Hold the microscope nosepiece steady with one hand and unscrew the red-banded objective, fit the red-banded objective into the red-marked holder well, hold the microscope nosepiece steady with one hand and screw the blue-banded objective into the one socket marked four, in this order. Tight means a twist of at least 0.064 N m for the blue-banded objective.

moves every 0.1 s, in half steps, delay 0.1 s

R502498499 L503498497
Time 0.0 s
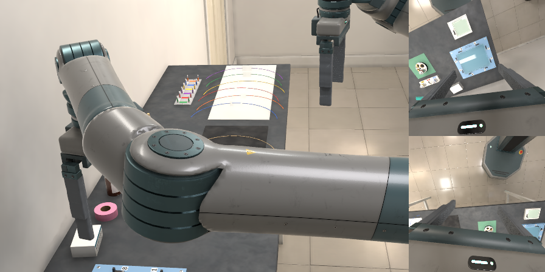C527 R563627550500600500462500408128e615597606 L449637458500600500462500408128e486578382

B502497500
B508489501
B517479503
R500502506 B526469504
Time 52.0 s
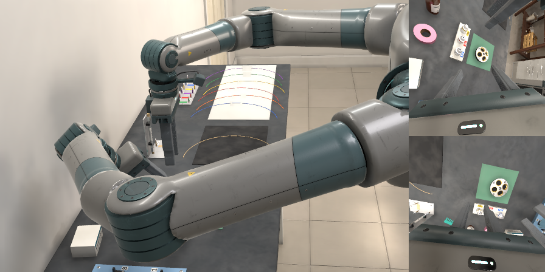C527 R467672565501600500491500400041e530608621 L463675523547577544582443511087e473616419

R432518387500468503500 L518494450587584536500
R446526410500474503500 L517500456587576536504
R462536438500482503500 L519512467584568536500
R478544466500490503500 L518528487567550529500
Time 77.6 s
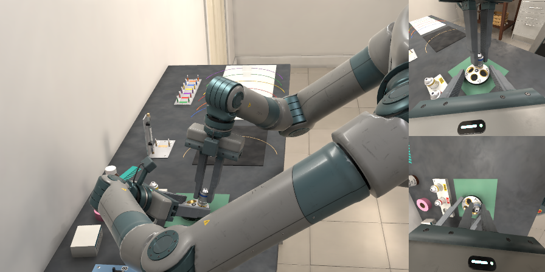C527 R487689547475597492592521468022e551666608 L482694546562553557568500426075e481646434

R501498502501500502509
hold
hold
R503498497503488500500
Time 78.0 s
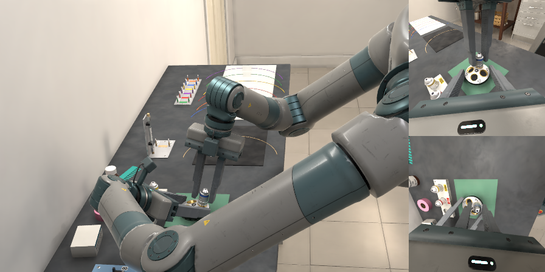C527 R486689547475596493592522468031e551666608 L482694546563553557567500426075e481646434

R503498497514446504500
R502498499525400507500
R503498500533368511500
R503498503536356511500
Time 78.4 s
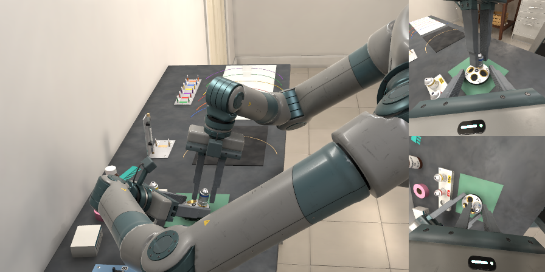C527 R486689547475597493596526514031e549660614 L482694546563553557567500426075e481646434

R503496500538352510500
R503496500538352510500
R503496500538352510500
R503498500536352511500
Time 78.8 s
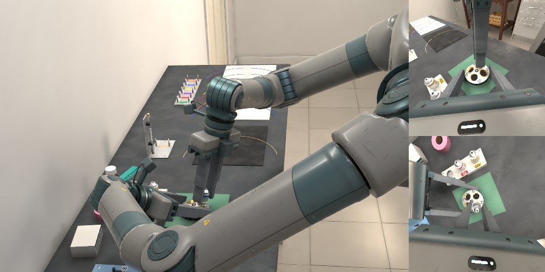C527 R486689547475597494557520579031e546650620 L482694546563553557567500426075e481646434

R503498500536352511500e482426531
R503498500536352511500
R503496500536352511500
R503498500538352510500
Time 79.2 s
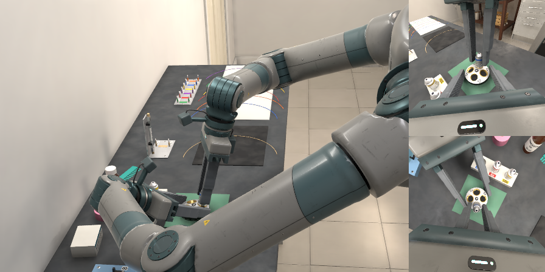C527 R486689547475597493475500597031e543638625 L482694546563553557567500426075e481646434

R503498500539352511500
R502498499539352511500
R502496499536350511500
R503496500538350510500
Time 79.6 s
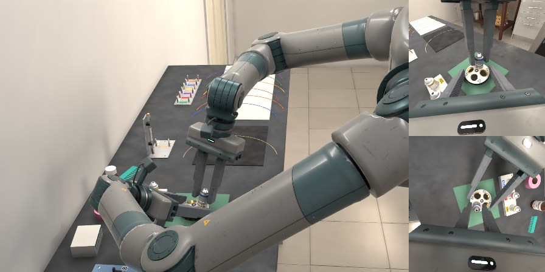C527 R486689547475596494412479542031e540628628 L482694546563553557567500426075e481646434

R503498500538352510500e485438505
R503498500539352511500
R502498499538352510500
R503498500538352510500
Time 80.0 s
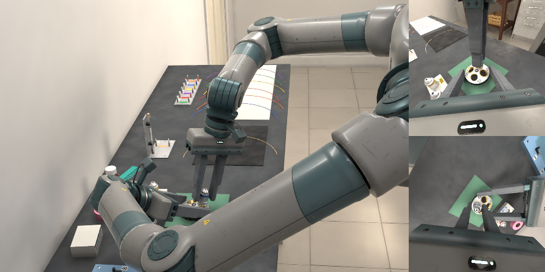C527 R487689547475597493414474455031e538617629 L482694546563553557567500426075e481646434

R503498500538352510500e486440496
R503498500539352511500
R501496502537352513500
R503498500535362510496
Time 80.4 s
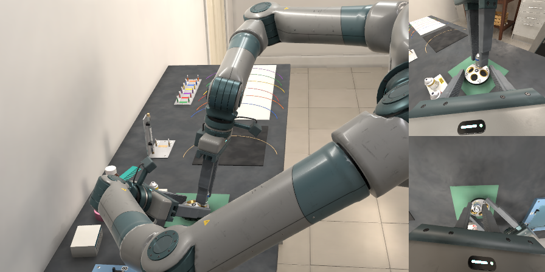C527 R486689547475597493482488402031e535607628 L482694546563553557567500426075e481646434

R503498500524404506500
R502498499513450502496
R503498500504484502500
R503498500501496502496
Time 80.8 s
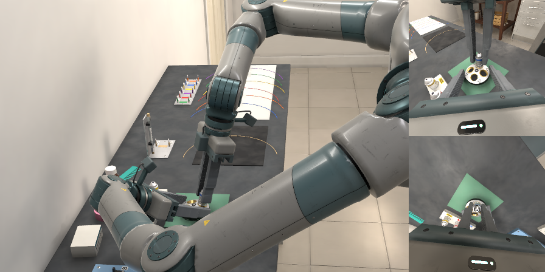C527 R487689547475597493534501406024e534601627 L482694546563553557567500426075e481646434

hold
R501498502497512500496
R501498502486554496500
R501498502475600493496e505534503
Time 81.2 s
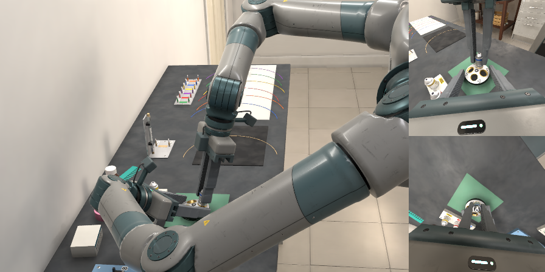C527 R487689547475597493531501405022e534601627 L482694546562553557567500426075e481646433

R501498502467632489505
R503498500464644489500
R503498500462648490500
R503498500462648490500
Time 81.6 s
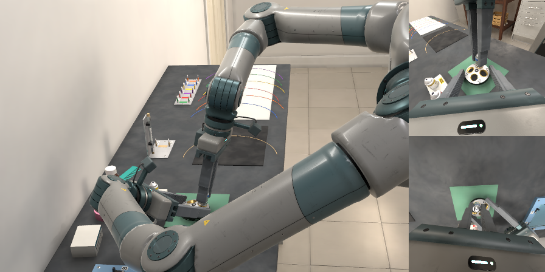C527 R487689547475597493459483410022e536607628 L482694546563553557567500426075e481646434

R500498500461648489500
R500498500461648489500
R500498500461648489500e513556497
R502498499462648490500
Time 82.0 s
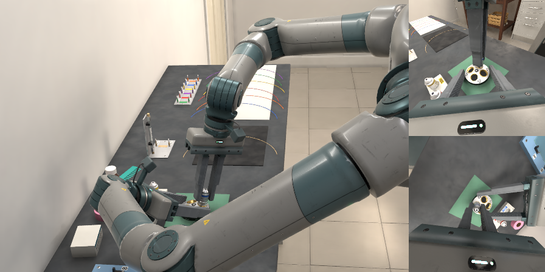C527 R487689547475597493406474478022e538618629 L482694546563553557567500426075e481646434

R502498499462648490500
R502498499462650490500
R502498499461650489500
R500498500461648489500
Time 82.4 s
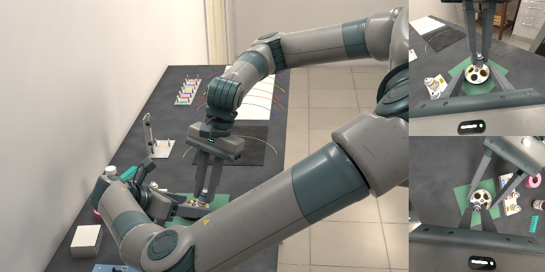C527 R487689547475597493423485562022e540628628 L482694546563553557567500426075e481646434

R500498500462648490500
R501498502462648490500
R501498502462650490500e517564477
R501498502462648490500
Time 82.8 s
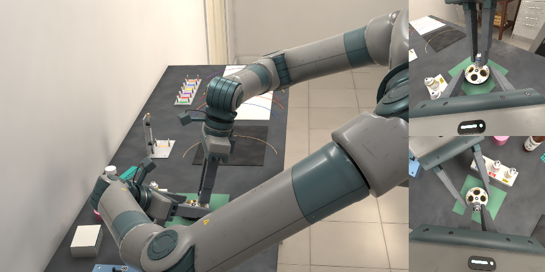C527 R487689547475597493498507600022e543639625 L482694546563553557567500426075e481646434

R502498499462648490500
R502498499462648490500
R500498500462650490500
R500498500461650489500
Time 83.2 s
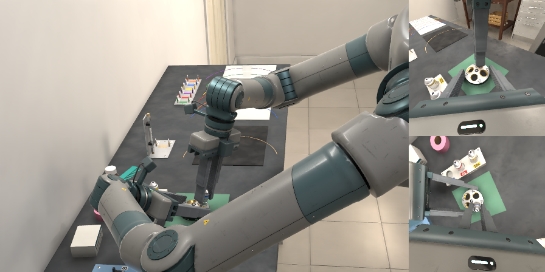C527 R487689547475597493581525553022e547654618 L482694546563553557567500426075e481646434

R501498502461648489500
R501498502465638490500
R501498502476596494500
hold
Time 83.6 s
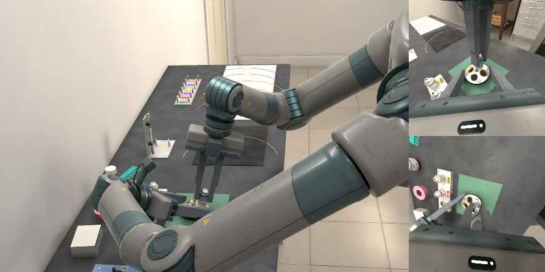C527 R487689547475597492595523481022e550663611 L482694546563553557567500426075e481646434

hold
hold
hold
R501498502500500500514
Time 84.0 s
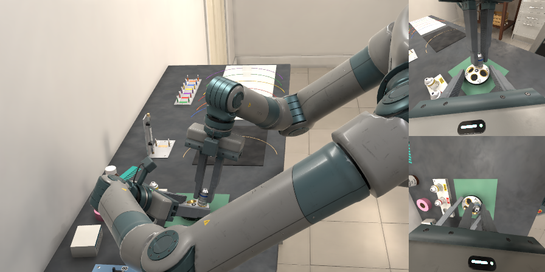C527 R487689547475597493592521468022e551666608 L482694546562553557568500426075e481646434

R501498502500500500509
hold
R503498497
R503498497504488502500
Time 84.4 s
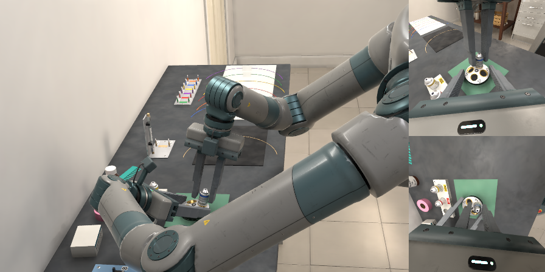C527 R486689547475597493592521467031e551666608 L482694546563553557567500426075e481646434

R503498497515446505500
R502498499526400509500
R503498500533368511500
R503498503536356511500
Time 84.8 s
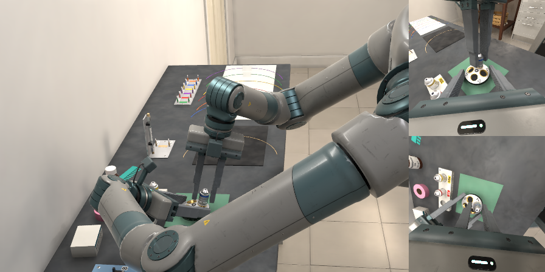C527 R486689547475597494596526514031e549659614 L482694546563553557567500426075e481646434

R503496500538352510500
R503496500538352510500
R503496500538352510500
R503498500538352510500e482426537
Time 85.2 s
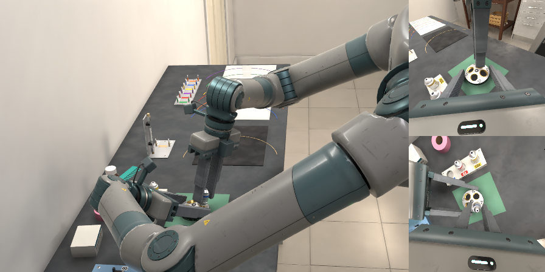C527 R486689547475597494558520579031e546650620 L482694546563553557567500426075e481646434

R503498500536352511500
R503498500536352511500
R503498500538352510500
R503496500538350510500
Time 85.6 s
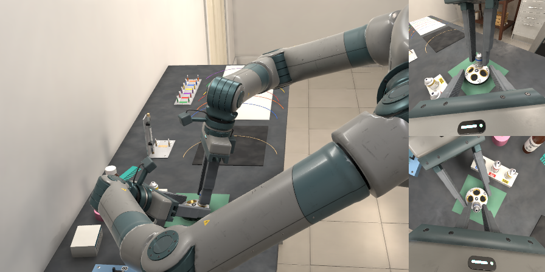C527 R486689547475596493475500597031e543638625 L482694546563553557567500426075e481646434

R503498500538350510500
R503498500538352510500
R503498500536352511500e485434510
R503496500536352511500
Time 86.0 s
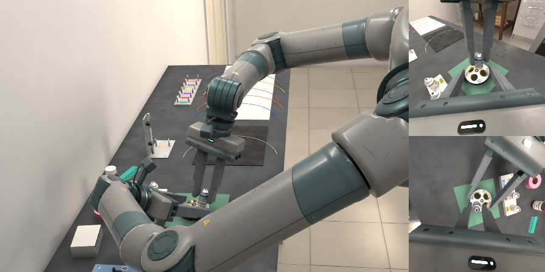C527 R487689547475597493411480542031e540627628 L482694546563553557567500426075e481646434

R501496502537352513500
R503498500539352511500
R502498499539352511500
R502498499539350511500
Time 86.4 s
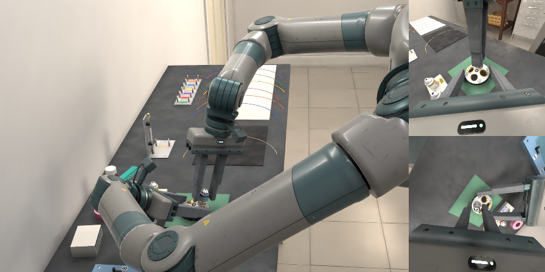C527 R487689547474596493414474456031e538617629 L482694546563553557567500426075e481647434

R502498499538352510500
R503498500538352510500e486438493
R503498500539352511500
R503498500536362511496
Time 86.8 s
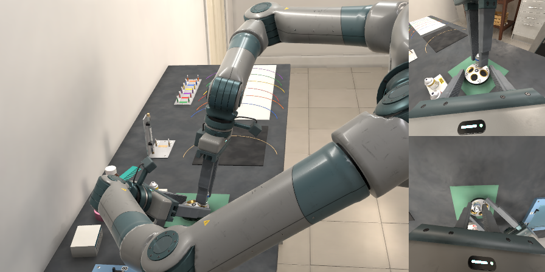C527 R486689547475596493492490401031e535604628 L482694546563553557567500426075e481646434

R503498500525404507500
R503498500514450504496
hold
R501498502502498499496
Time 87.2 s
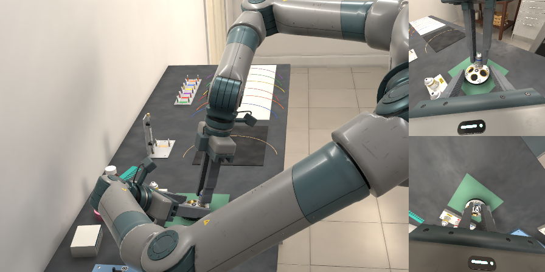C527 R487689547475596493534502406023e534600627 L482694546563553557567500426075e481646434

hold
R501498502497512500500
R501498502486554496500
R501498502475598493496
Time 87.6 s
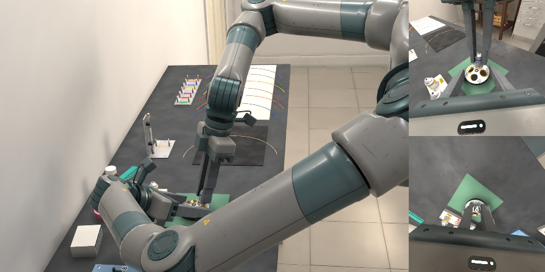C527 R487689547475597493531501405022e534600627 L482694546563553557567500426075e481646434

R501498502467632489500
R501498502464644489505e512556508
R503498500462648490500
R503498500462648490500
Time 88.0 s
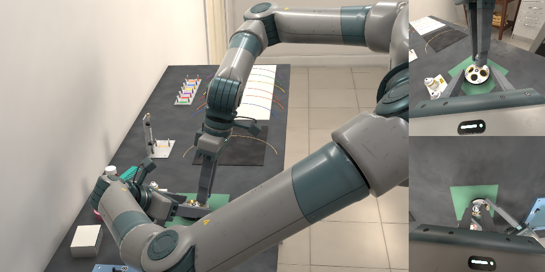C527 R487689547475597493459483410022e536607628 L482694546563553557567500426075e481646434

R503498500462648490500
R501498502461648489500e514556501
R501498502462650490500
R500498500462650490500
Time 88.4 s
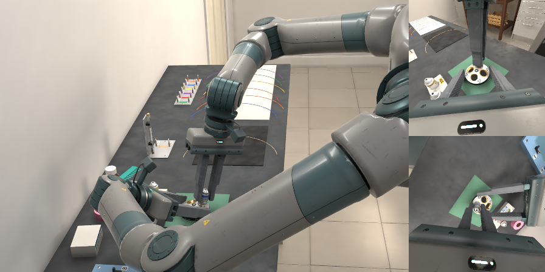C527 R487689547475597493406474478022e538617629 L482694546563553557567500426075e481646434

R500498500462650490500
R502498499462648490500
R502498499462648490500
R503498500462648490500
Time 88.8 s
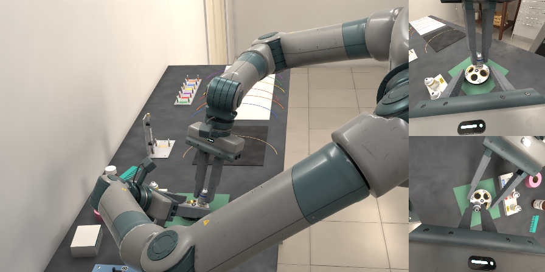C527 R487689547475597493423485562022e540627628 L482694546563553557567500426075e481646434

R500498500462648490500e515562484
R501498502462648490500
R500498500462650490500
R501498502462650490500
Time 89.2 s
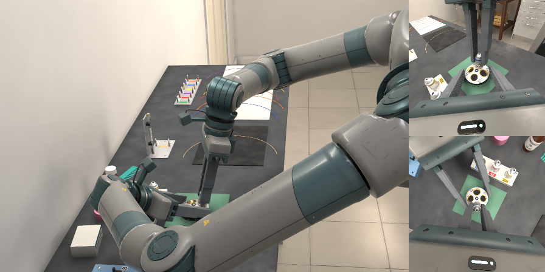C527 R487689547475597493498507600022e543638625 L482694546563553557567500426075e481647434

R500498500462650490500
R501498502462648490500
R501498502462648490500
R501498502464648489500
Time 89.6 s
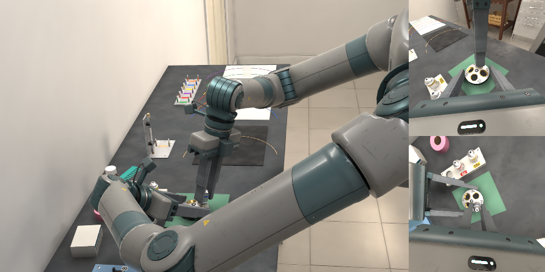C527 R487689547475597492575524562022e546650620 L482694546562553557567500426075e481646434

R500498500464648489500
R500498500465638490500e518562447
R501498502476596494500
R501498502487550498500
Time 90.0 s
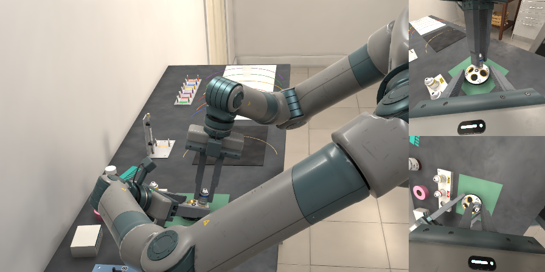C527 R486689547475597493595523481022e550662612 L482694546563553557567500426075e481646434

hold
R501498502500504500500
hold
R503498500501500502514
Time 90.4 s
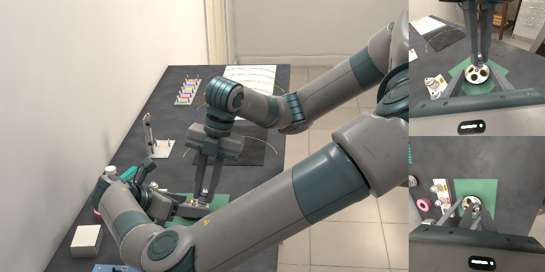C527 R486689547475597493592521467022e551665609 L482694546562553557568500426075e481646434

R503498500501498502509
R503498500
hold
hold
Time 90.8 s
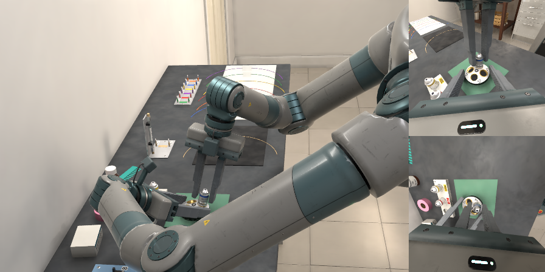C527 R486689547475596493592522468031e551665609 L482694546563553557567500426075e481646434

R502498499507472502500
R502498499518428506500
R503498500529388509500
R503496500535366510500
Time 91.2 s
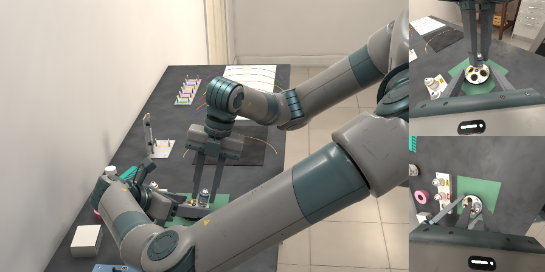C527 R486689547475596493597526501031e549660613 L482694546563553557567500426075e481646434

R503496500535360510500
R501496502535360510500
R503498500535360510500
R503498500536360511500
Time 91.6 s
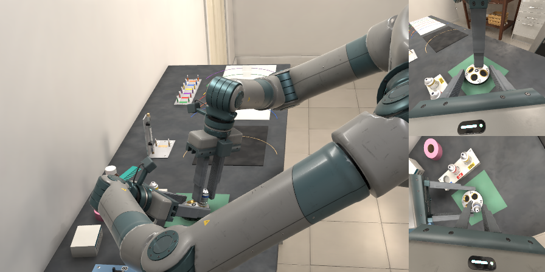C527 R486689547475597493562521575031e546649621 L482694546563553557567500426075e481646434

R503498500536360511500
R503496500535360510500
R503496500535360510500
R502496499535358510500
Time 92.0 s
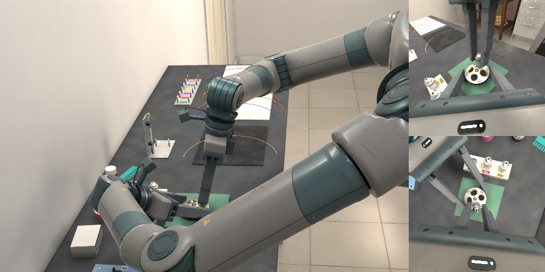C527 R486689547475597493496506600031e544641624 L482694546563553557567500426075e481646434

R503498500535358510500e484434519
R503498500535360510500
R501498502536360511500
R503498500536360511500
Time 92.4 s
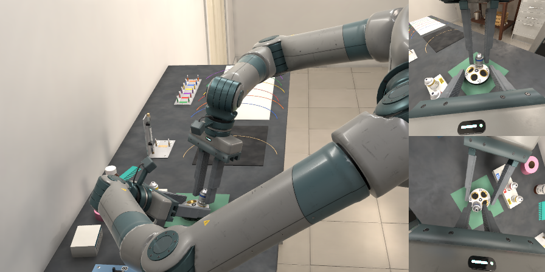C527 R486689547475597493425485564031e541630627 L482694546563553557567500426075e481646434

R502498499536358511500
R502498499535360510500
R502498499535360510500
R503496500535360510500e486440499
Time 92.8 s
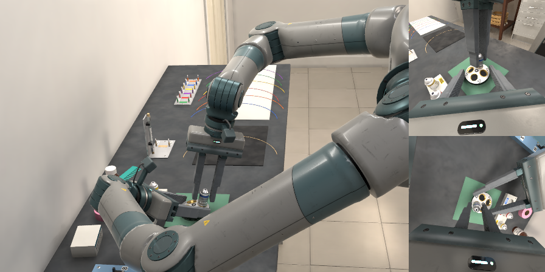C527 R486689547475597493407474475031e538618629 L482694546563553557567500426075e481646434

R503496500536358511500
R503496500536358511500
R503498500536360511500
R503498500536360511500
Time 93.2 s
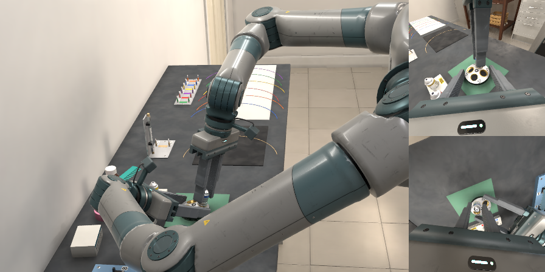C527 R486689547475596493450480416031e537610629 L482694546563553557567500426075e481646434

R503498500536360511500
R503498500538360510496e484444485
R503498500531388508500
R500498500518432506496
